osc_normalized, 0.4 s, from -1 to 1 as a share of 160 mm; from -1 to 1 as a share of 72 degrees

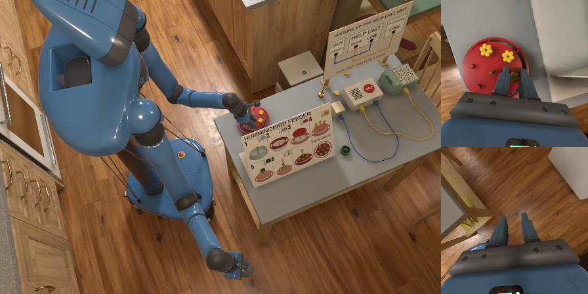R 320 -714 144, 42 -13 -90, -31 -95 0, 31. L 510 -47 70, 43 -10 -90, -24 -97 0, 23. Base. Camera 297 -890 1690, 2 42 -91, 98 -20 -7

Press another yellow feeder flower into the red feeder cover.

[0.000, 0.000, 0.000, 0.000, 0.000, 0.000, 0.35, -0.002, 0.004, -0.040, 0.000, 0.000, 0.000, 0.18, 0.000, 0.000, 0.000]
